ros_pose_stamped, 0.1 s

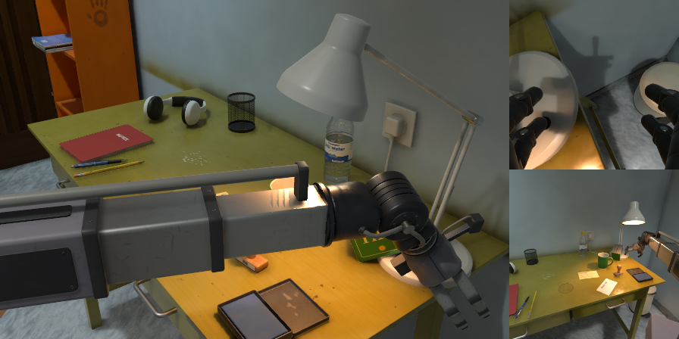R 833 349 34, 50 36 -79, 36 -91 -19, 105, tips 18 -60 147, 18 61 147, -18 61 147, -18 -62 147. Camera 619 -327 576, -14 88 -46, 99 16 0
pose: {position: {x: 0.8331, y: 0.3489, z: 0.0338}, orientation: {x: -0.935, y: -0.144, z: -0.290, w: 0.148}}
gripper: {position: 0.1050}
thumb: {thumb_x: 0.0184, thumb_y: -0.0604, thumb_z: 0.1465}
index: {index_x: 0.0184, index_y: 0.0605, index_z: 0.1471}
middle: {middle_x: -0.0184, middle_y: 0.0605, middle_z: 0.1471}
ring: {ring_x: -0.0184, ring_y: -0.0617, ring_z: 0.1466}

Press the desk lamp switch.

pose: {position: {x: 0.8330, y: 0.3492, z: 0.0322}, orientation: {x: -0.935, y: -0.147, z: -0.288, w: 0.145}}
gripper: {position: 0.1047}
thumb: {thumb_x: 0.0184, thumb_y: -0.0600, thumb_z: 0.1463}
index: {index_x: 0.0184, index_y: 0.0609, index_z: 0.1470}
middle: {middle_x: -0.0184, middle_y: 0.0609, middle_z: 0.1470}
ring: {ring_x: -0.0184, ring_y: -0.0599, ring_z: 0.1465}
